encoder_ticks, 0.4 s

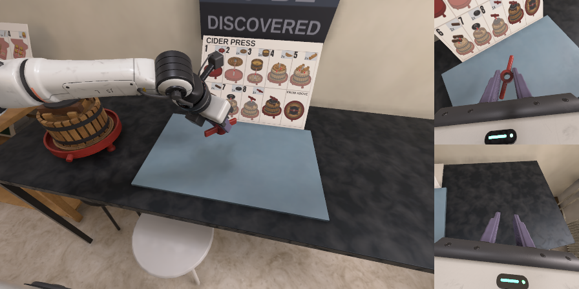R joints 97 98 -87 127 -116 71 51, 458 -473 199, 64 -20 -74, -30 -95 0, 34. L joints 92 39 -93 107 -116 64 52, 571 92 129, 53 -23 -82, -39 -92 0, 31. Torso joints 260. Base. Head 12 46. Camera 149 17 490, 68 14 -72, 21 -98 0
3155,3160,1062,3497,729,2855,2624,34,3096,2492,986,3266,729,2774,2642,31,260,0,0,2048,2184,2571

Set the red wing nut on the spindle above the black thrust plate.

3150,3162,1056,3499,721,2847,2628,34,3146,2608,1000,3339,704,2942,2861,0,265,0,0,2048,2183,2571
